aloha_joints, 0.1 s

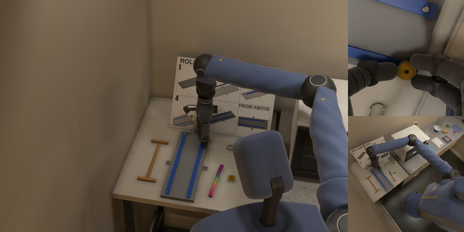R joints 99 13 -101 73 -84 11 155, 897 8 28, 0 0 -100, 99 -10 0, 16, tips 0 -22 158, 15 15 159, -15 18 160. Torso joints 634. Base. Camera -790 328 1527, 77 -9 -63, -12 -99 0
[1.725, 0.223, -1.766, 1.265, -1.460, 0.183, 2.711, 0.10, 0.000, -0.022, 0.158, 0.015, 0.015, 0.159, -0.015, 0.018, 0.160, 0.634, 0.000, 0.000, 0.000]

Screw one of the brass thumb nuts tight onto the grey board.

[1.755, 0.220, -1.821, 1.278, -1.418, 0.226, 2.610, 0.15, 0.000, -0.026, 0.158, 0.015, 0.019, 0.159, -0.015, 0.022, 0.160, 0.633, 0.000, 0.000, 0.000]
